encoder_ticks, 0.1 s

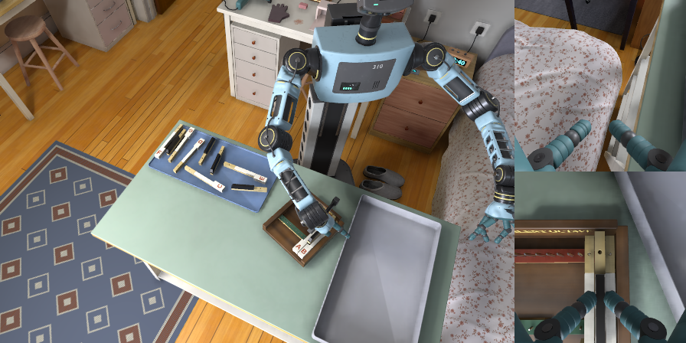R joints 56 23 -43 58 72 -104 -16, 534 -172 89, -27 34 -90, 78 63 1, 112, tips 19 -88 118, 19 88 118, -19 10 132, -19 -10 132. L joints 38 51 -35 80 -121 48 -90, 663 367 125, 70 -15 -69, -20 -98 1, 112, tips 19 88 119, 19 -88 119, -19 -17 132, -19 17 131. Torso joints 736. Base. Camera 1061 -457 1254, -55 5 -83, 9 100 0
2681,2315,1556,2709,2868,868,1867,112,19,-88,118,19,88,118,-19,10,132,-19,-10,132,2480,2631,1655,2953,670,2590,1029,112,19,88,119,19,-88,119,-19,-17,132,-19,17,131,736,0,0,2048

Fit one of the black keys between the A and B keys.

2678,2311,1553,2697,2864,878,1858,112,19,-88,118,19,89,118,-19,-7,124,-19,7,124,2480,2630,1655,2953,670,2590,1029,112,19,88,119,19,-88,119,-19,-17,131,-19,17,131,736,0,0,2048
